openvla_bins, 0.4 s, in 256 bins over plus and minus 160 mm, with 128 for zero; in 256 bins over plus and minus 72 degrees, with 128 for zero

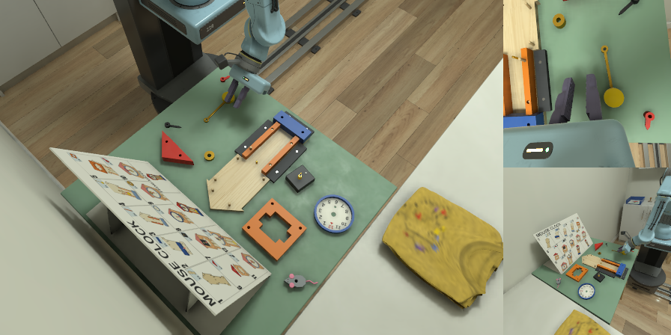R -56 -181 981, -46 82 35, -78 -56 29, 20. Base. Camera 1610, 1 -46 -89

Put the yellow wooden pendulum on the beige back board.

111 115 149 129 129 127 67 128 128 128
